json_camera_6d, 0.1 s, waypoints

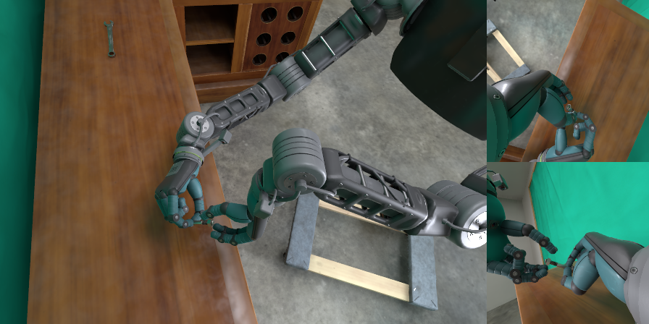R -101 129 580, 28 96 -4, -54 12 -83, 0, tips 18 35 106, 20 50 107, 6 45 63, -10 43 56. L -57 114 560, -88 15 45, -40 -72 -56, 30, tips 15 -24 124, 24 -69 125, 6 -69 125, -10 -41 62. Base. Camera 1629, 13 -50 -85
{"right": {"position": [-0.101, 0.129, 0.580], "rotation": [0.791, -0.254, -0.556, -0.544, 0.124, -0.830], "gripper": 0.000, "thumb": [0.018, 0.035, 0.106], "index": [0.020, 0.050, 0.107], "middle": [0.006, 0.045, 0.063], "ring": [-0.010, 0.043, 0.056]}, "left": {"position": [-0.057, 0.114, 0.560], "rotation": [-0.241, 0.673, -0.699, -0.404, -0.724, -0.559], "gripper": 0.030, "thumb": [0.015, -0.024, 0.124], "index": [0.024, -0.069, 0.125], "middle": [0.006, -0.069, 0.125], "ring": [-0.010, -0.041, 0.062]}, "base": [0.000, 0.000, 0.000]}

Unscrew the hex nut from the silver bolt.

{"right": {"position": [-0.100, 0.129, 0.581], "rotation": [0.795, -0.249, -0.553, -0.536, 0.136, -0.833], "gripper": 0.000, "thumb": [0.021, 0.053, 0.097], "index": [0.025, 0.030, 0.087], "middle": [0.006, 0.044, 0.063], "ring": [-0.010, 0.043, 0.056]}, "left": {"position": [-0.057, 0.113, 0.561], "rotation": [-0.468, -0.154, -0.870, -0.062, -0.977, 0.206], "gripper": 0.029, "thumb": [0.015, -0.025, 0.124], "index": [0.024, -0.069, 0.126], "middle": [0.006, -0.069, 0.125], "ring": [-0.010, -0.041, 0.066]}, "base": [0.000, 0.000, 0.000]}
